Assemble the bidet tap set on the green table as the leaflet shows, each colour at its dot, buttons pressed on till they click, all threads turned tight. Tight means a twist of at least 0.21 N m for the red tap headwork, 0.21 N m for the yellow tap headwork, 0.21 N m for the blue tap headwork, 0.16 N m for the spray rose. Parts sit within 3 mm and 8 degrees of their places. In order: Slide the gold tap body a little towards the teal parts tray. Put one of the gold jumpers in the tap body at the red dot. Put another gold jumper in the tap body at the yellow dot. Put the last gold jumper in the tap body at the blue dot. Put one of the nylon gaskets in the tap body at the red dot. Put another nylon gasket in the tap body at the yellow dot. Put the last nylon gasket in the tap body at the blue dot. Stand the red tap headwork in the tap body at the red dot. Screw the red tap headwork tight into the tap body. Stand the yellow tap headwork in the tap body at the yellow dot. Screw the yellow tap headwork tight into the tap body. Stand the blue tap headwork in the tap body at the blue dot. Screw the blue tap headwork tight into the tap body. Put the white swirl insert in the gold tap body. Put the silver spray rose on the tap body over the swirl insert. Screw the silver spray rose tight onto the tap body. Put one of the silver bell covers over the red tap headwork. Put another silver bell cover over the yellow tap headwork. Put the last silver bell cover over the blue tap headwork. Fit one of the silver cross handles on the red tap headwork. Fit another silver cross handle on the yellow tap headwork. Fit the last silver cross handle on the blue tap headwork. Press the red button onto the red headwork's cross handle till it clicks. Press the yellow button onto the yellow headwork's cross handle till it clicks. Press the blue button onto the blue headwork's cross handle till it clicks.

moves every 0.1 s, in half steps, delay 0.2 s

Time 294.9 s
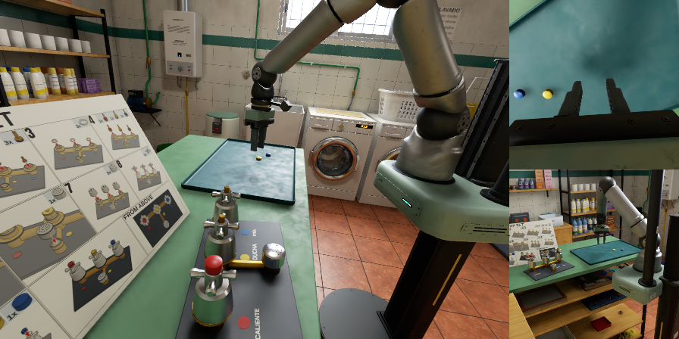C523 R504562445500600500448500415035e561453399

R510520584
R505522556
R502524532
R501516514
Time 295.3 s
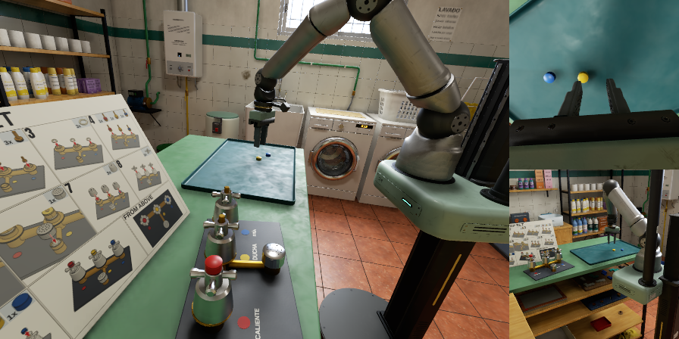C523 R506566464500600500448499415035e557457409

hold
hold
hold
R500518498
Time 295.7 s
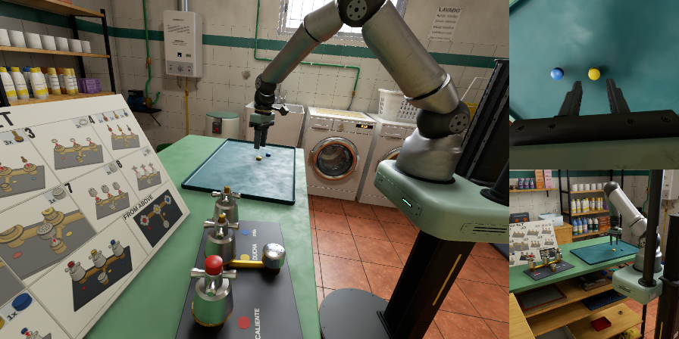C523 R507570469500600500448500415035e555459412

R500534498
R500542498
R500540500
R500532500
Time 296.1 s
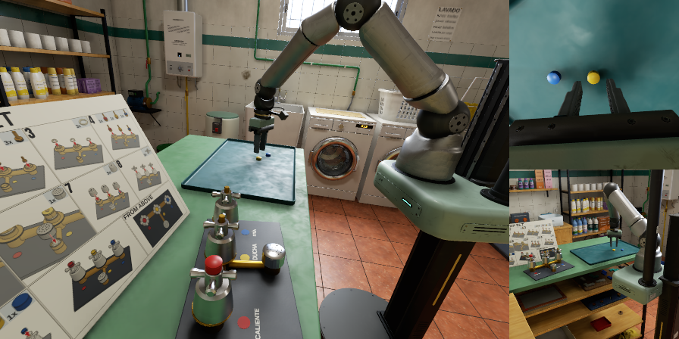C523 R507574469500600500448500415035e553461413

R500522500
R500514500
R500510500
hold
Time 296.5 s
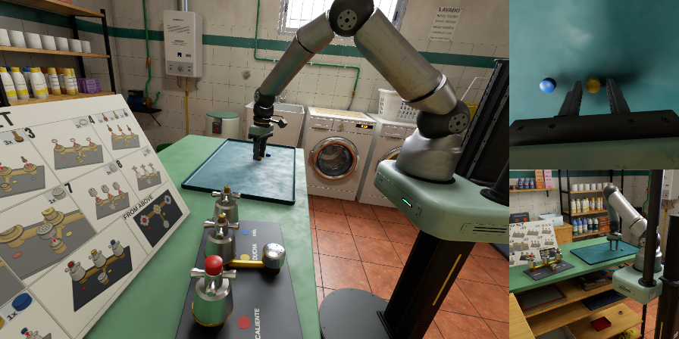C523 R507581469500600500448500415035e550464415

hold
R500500500500500500465
hold
hold
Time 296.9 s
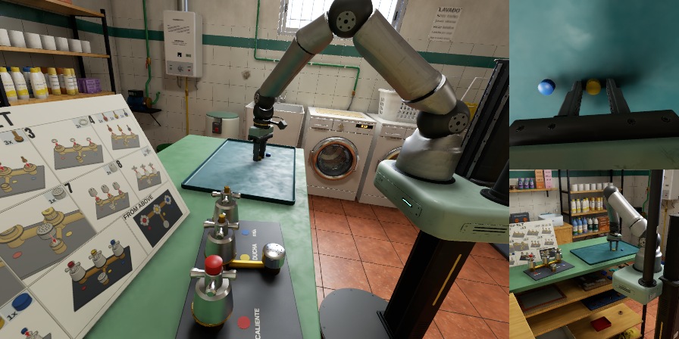C523 R507582469500600500448500415035e550465415

hold
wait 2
R497480476e507490474
R494462448
R489458413
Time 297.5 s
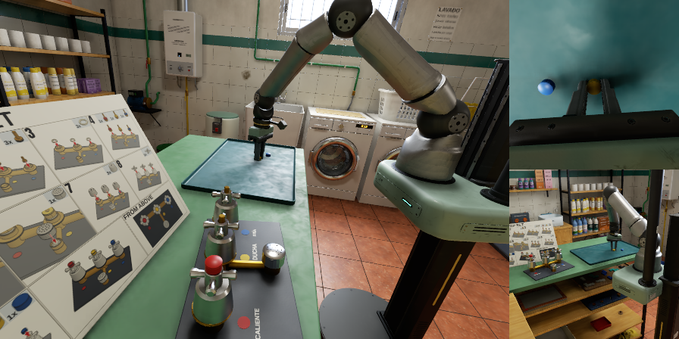C523 R507581468500600500448500415019e550465415

R484464389
R483466375
R483466375e536480422
R483466375
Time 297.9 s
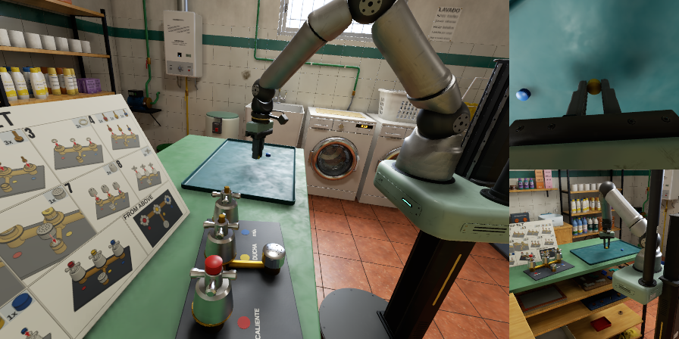C523 R504573447499600500448500415019e556458402

R483466373
R483466375
R483468373
R481468373e533500440
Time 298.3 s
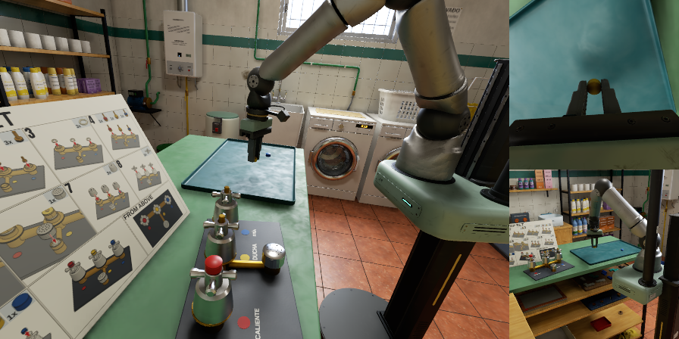C523 R500564416500600500448500415019e567453383

R482466375e532506443
R483466373
R483466373
R483468375
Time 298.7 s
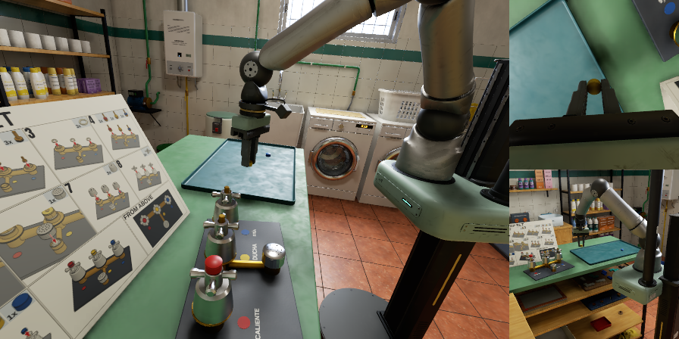C523 R496556388500600500448500415019e574454371

R483468375
R483466375e510526455
R483468375
R483472373
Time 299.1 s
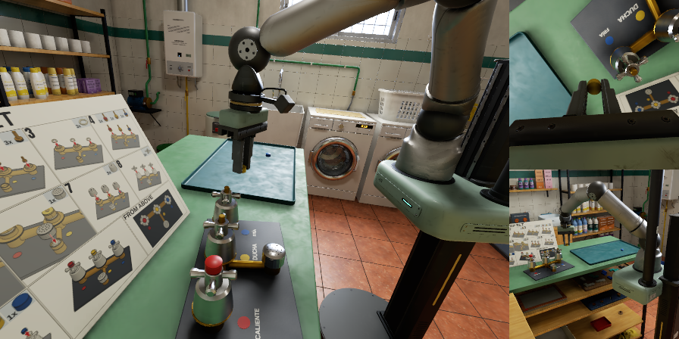C523 R493550363500600500448500415019e577456364

R482478377
R485502395
R488524419
R493534454
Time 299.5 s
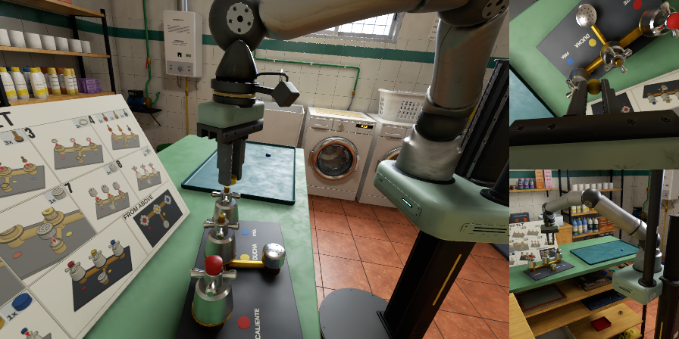C523 R489545333500600501448500415019e575467354

R498534480
R499520496
R500508500
hold
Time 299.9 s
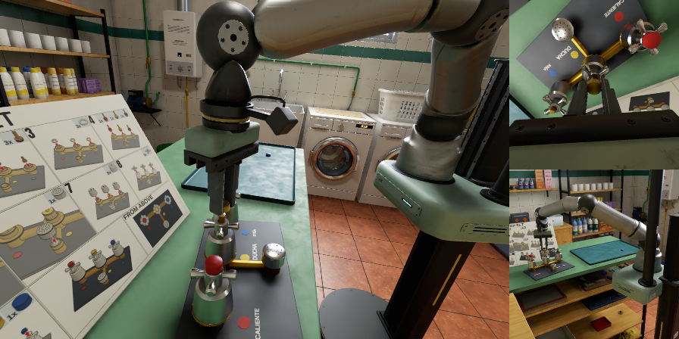C523 R488551327500600500448500415019e573472351

hold
R498504500
R498510502
R498512502
R500510500
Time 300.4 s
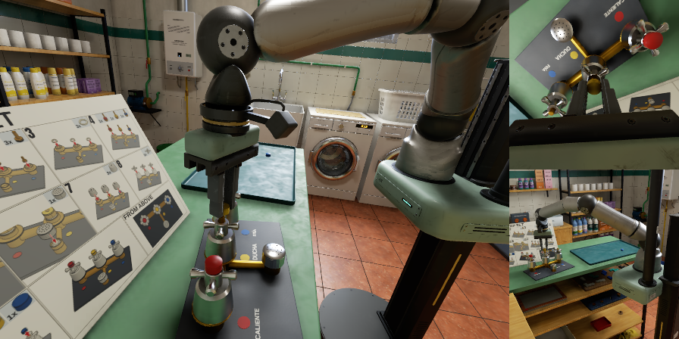C523 R488552327500600500448500415019e573472351

R500512500
R500514500e500510492
R498514500
R500514500
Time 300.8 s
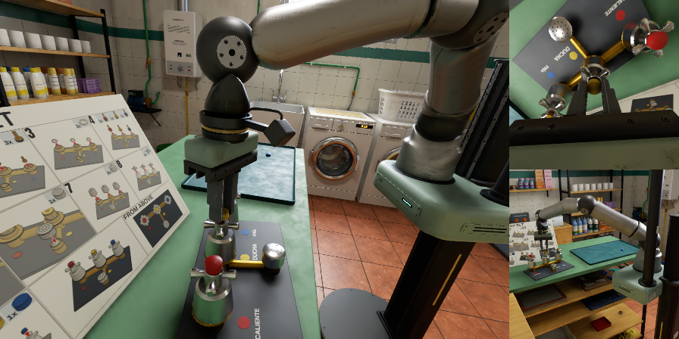C523 R488555327500600500448500415019e573473351

R500518500
R500522500
hold
hold
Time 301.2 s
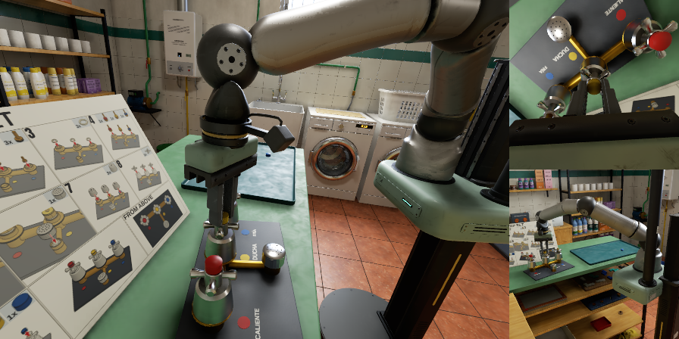C523 R488556327499600500448499415019e573474350

R500514500
R500508500
R500502500
R500496500
hold
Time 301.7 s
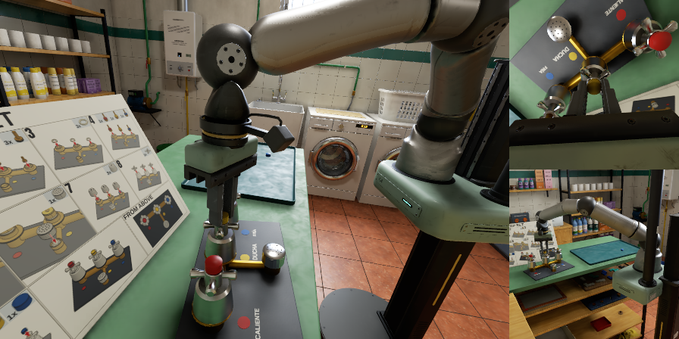C523 R488556327500600500448500415019e573474350

hold
R500500500
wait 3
R500500500500500500512
hold
hold
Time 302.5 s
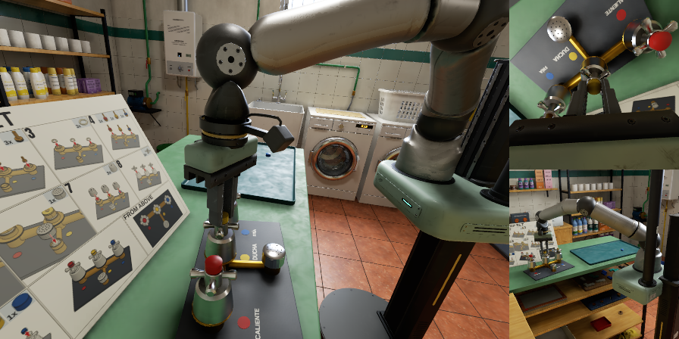C523 R488556327500600500448500415020e573474350

hold
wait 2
R502468508500500500503
R504442522
R513452565
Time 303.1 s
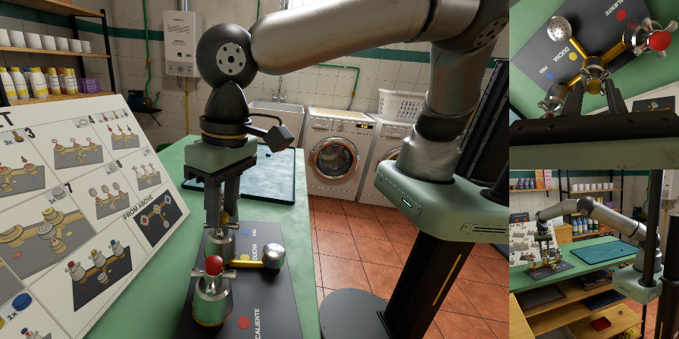C523 R488553328500600500448500415034e573473351

R519482604
R522500624e521448535
R525512628
R525518628
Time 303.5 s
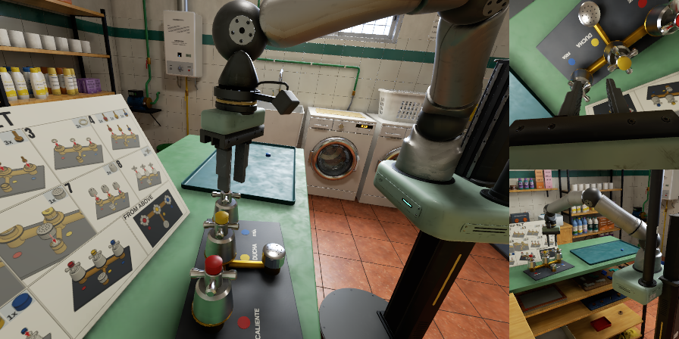C523 R492547348500600499448499415034e578461358

R524516630
R523516628
R525518626e494478540
R525518628
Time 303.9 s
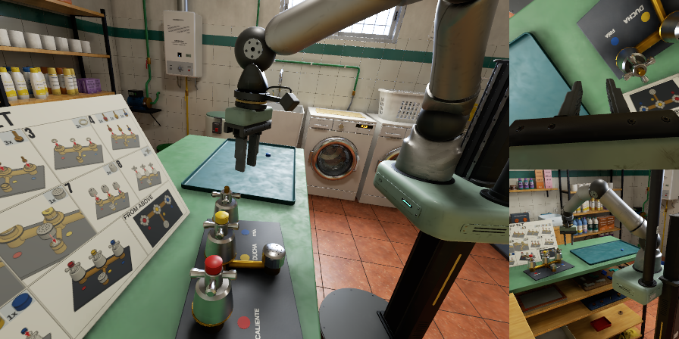C523 R496551373500600499448499415034e578454365

R523516628
R524516630
R523518628
R525518628e475498548
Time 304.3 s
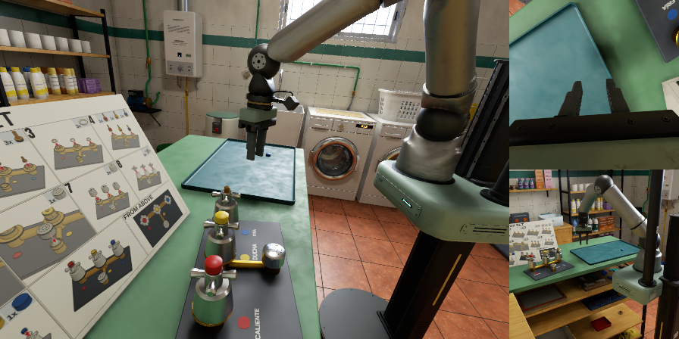C523 R502555401500600500448499415034e576449376

R525516628
R523516626
R523518628
R525518628
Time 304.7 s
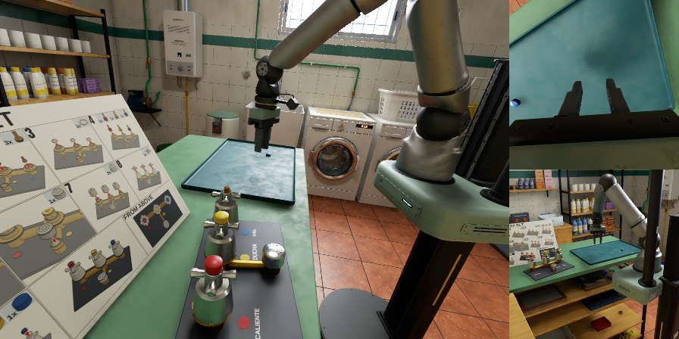C523 R508559433500600500448499415034e569448392

R525518628e468516563
R523516628e468522563
R522516622
R521518608
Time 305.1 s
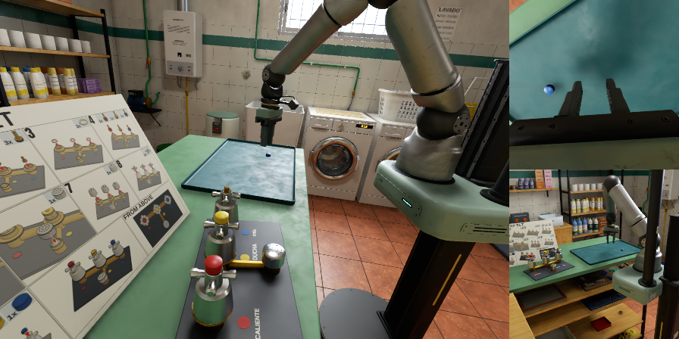C523 R512562458500600500448500415034e564450403

R517520586
R511522555
R506524531
R503514514
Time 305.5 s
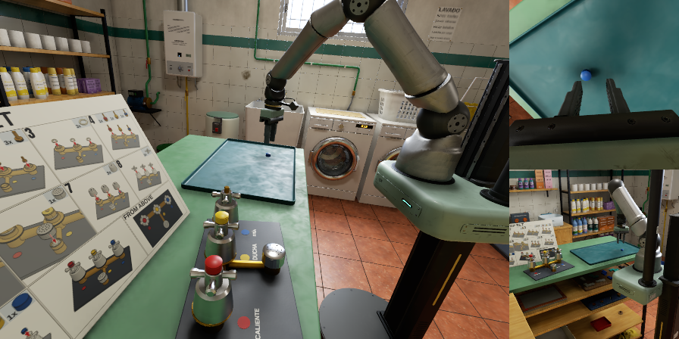C523 R516567480500600500448500415034e558455417

hold
R500500500
hold
R498504500
R498518500
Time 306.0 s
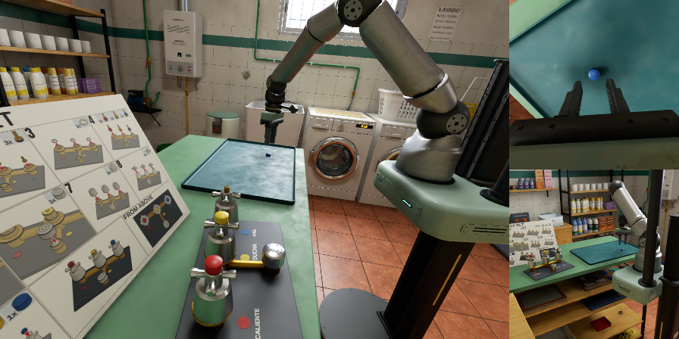C523 R517569483500600500448500415034e556457421

R498534500
R500542500
R500542500
R500534500
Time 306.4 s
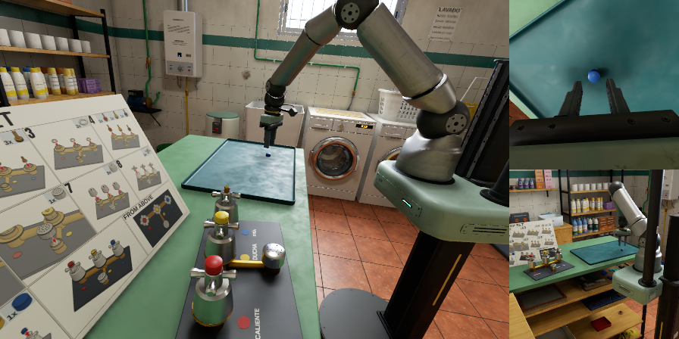C523 R517574483500600500448500415034e554461422

R500522500
R500514500
R500508500e493508495
Re495506495
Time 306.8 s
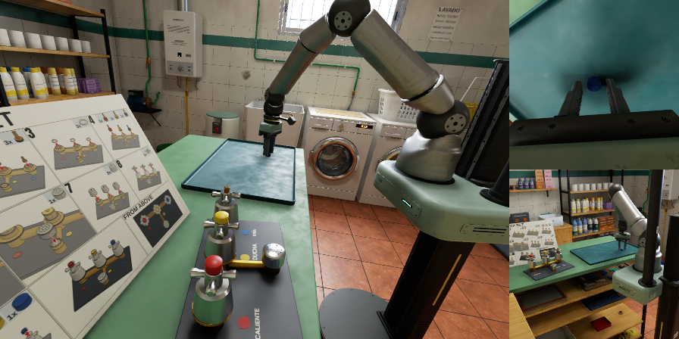C523 R517581483500600500448500415034e552463424

R500500498
R500500500
R500500500500500500465
hold
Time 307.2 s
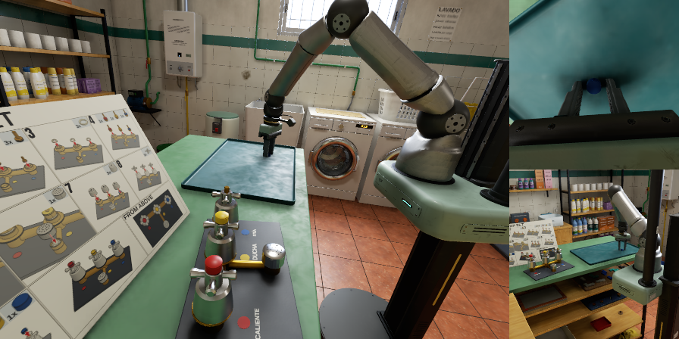C523 R517582483500600500448500415034e551464423

hold
hold
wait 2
R493482477
R488464447
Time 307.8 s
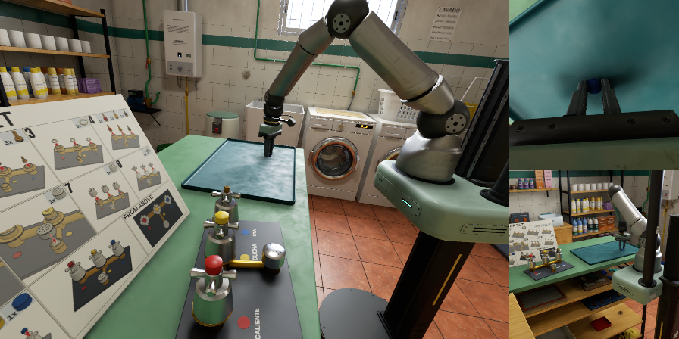C523 R517582483500600500448500415019e551464423

R481460412
R474468389
R472472377
R471472375e527480417
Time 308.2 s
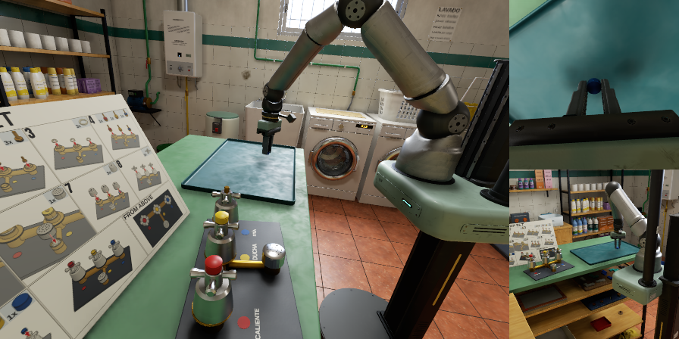C523 R512574465499600500448500415019e556457411

R471470375e529484419
R471472371e530486425
R471472373e531490431
R471470375e532494437
